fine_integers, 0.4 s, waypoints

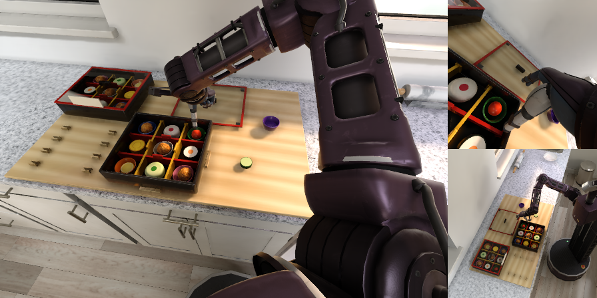R 535 -215 1025, 0 0 -100, 74 -68 0, 81, tips 12 -11 103, 20 88 105, 5 88 105, -8 34 55, -18 33 50. Base. Camera 116 -42 1421, 53 -32 -79, -52 -85 0
53472,-21451,102477,28737,12617,9,8060,1192,-1104,10300,1983,8758,10480,517,8762,10517,-790,3407,5519,-1817,3277,5009,0,0,0

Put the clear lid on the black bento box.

56365,-23850,102484,28687,12754,8,5409,1206,744,10435,1993,7234,10549,515,7015,10523,-795,3401,5470,-1803,3283,4959,11,10,1
